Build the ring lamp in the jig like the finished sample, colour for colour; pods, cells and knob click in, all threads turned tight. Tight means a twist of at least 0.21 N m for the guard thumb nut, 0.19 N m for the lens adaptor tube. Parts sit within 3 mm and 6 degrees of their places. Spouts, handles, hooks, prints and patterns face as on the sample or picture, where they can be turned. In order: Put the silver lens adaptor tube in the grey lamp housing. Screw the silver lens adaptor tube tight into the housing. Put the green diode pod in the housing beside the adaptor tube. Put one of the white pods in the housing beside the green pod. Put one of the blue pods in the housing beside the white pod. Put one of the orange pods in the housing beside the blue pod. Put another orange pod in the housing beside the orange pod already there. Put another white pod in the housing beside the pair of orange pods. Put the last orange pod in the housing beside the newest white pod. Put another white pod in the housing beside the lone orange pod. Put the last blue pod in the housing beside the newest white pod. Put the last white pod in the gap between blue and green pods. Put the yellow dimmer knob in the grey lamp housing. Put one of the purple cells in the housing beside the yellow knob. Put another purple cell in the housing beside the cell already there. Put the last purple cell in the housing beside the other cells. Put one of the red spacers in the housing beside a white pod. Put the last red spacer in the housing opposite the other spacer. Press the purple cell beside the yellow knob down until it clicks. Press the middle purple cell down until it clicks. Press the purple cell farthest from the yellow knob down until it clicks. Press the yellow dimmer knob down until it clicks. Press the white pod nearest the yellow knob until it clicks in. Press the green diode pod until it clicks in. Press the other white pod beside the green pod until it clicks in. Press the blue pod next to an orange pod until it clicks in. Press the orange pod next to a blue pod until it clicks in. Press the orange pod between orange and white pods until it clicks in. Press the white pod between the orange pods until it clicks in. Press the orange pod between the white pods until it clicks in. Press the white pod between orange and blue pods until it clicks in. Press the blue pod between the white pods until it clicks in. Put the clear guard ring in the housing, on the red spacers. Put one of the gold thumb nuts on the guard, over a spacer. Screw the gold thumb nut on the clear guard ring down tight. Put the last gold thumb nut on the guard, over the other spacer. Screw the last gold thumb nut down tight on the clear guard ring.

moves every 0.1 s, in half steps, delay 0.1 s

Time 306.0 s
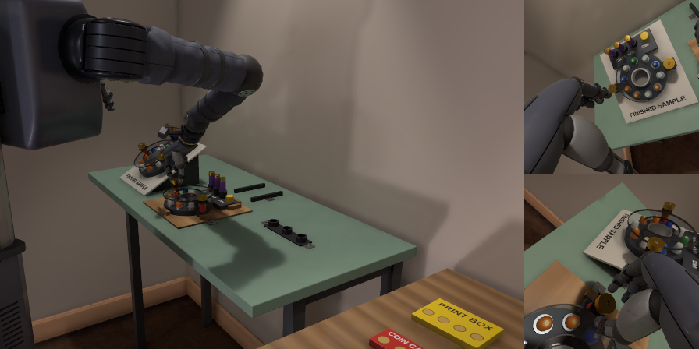C517 R429615616501600500427501568021t515521624i515572626m506543574r490540566l479539559e485535539 L366565634500600500434500425096t515512623i521394624m504394625r487393622l472396602e272523592

R499500501500432500500e462576499
R499502499500420500500
R500502500500412500500
R500500500500408500500
R499500499500430500500
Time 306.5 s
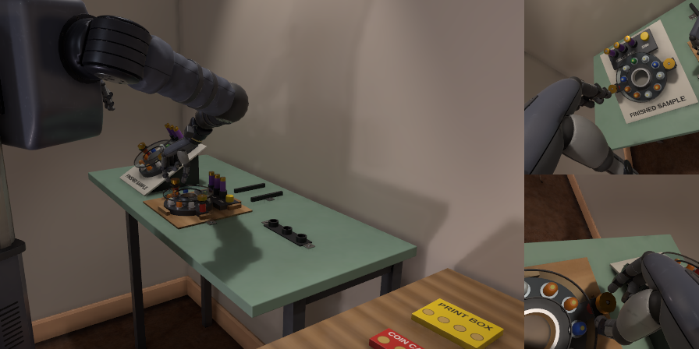C517 R430616616500600500400500507021t515521624i515572626m506543574r490540566l479539559e468545547 L366565634500600500434501425096t515512623i521394624m504394625r487393622l472396602e272523593

R499498499500466500500
hold
hold
hold
hold
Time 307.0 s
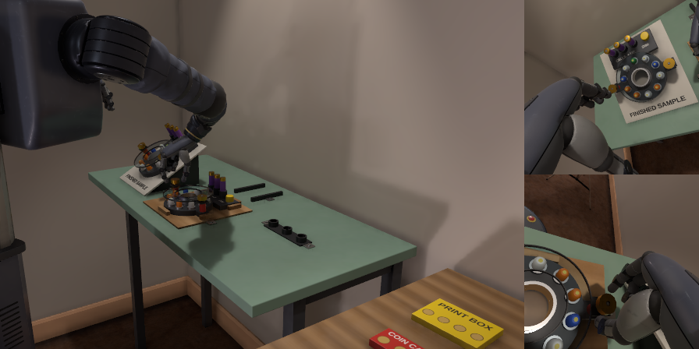C517 R429615616500600500401500484021t515521624i515572626m506543574r490540566l479539559e463545550 L366565634500600500434501425096t515512623i521394624m504394625r487393622l472396602e272523593

R500500500501502499500t500504500i500494499
R501500499501504499500
R503500497500506500500t500504500i500494500
R501500499500510500500t500504500i500496500
R501498499500518500500i500496500
